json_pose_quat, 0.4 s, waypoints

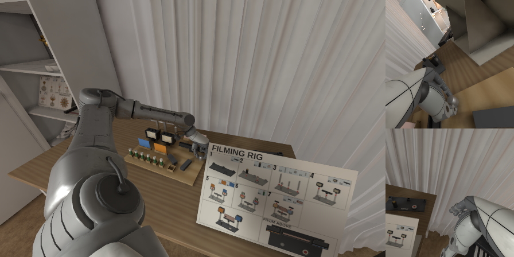R 649 -147 321, -10 28 -95, 98 21 -4, 104, tips 9 -10 133, 25 112 135, 7 113 135, -11 113 131. L 552 458 27, 0 0 -100, -55 84 0, 9, tips 16 -32 134, 17 -67 135, 8 -48 68, -11 -45 61. Base. Head 46 33. Camera 122 71 587, 58 61 -55, 72 -69 0
{"right": {"position": [0.649, -0.147, 0.321], "rotation": [0.128, -0.622, -0.769, -0.079], "gripper": 0.104, "thumb": [0.009, -0.010, 0.133], "index": [0.025, 0.112, 0.135], "middle": [0.007, 0.113, 0.135], "ring": [-0.011, 0.113, 0.131]}, "left": {"position": [0.552, 0.458, 0.027], "rotation": [0.002, 0.287, -0.958, -0.001], "gripper": 0.009, "thumb": [0.016, -0.032, 0.134], "index": [0.017, -0.067, 0.135], "middle": [0.008, -0.048, 0.068], "ring": [-0.011, -0.045, 0.061]}, "base": [0.000, 0.000, 0.000], "head": [0.809, 0.572]}

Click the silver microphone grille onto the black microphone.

{"left": {"position": [0.553, 0.458, 0.053], "gripper": 0.000, "thumb": [0.016, -0.051, 0.128], "index": [0.019, -0.050, 0.129], "middle": [0.007, -0.049, 0.068], "ring": [-0.011, -0.047, 0.061]}}
